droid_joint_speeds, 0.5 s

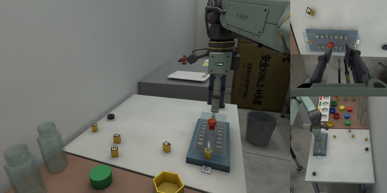R joints -96 111 54 132 50 100 -66, 482 96 119, 0 0 -100, 33 -94 0, 41. Torso joints 476. Base. Camera 319 585 332, 62 -70 -36, -76 -65 -5

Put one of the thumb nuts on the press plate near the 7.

[1.06, 0.07, 0.19, -0.05, 0.10, -0.13, -1.32, 0.66, -0.002, 0.000, 0.000, 0.000]
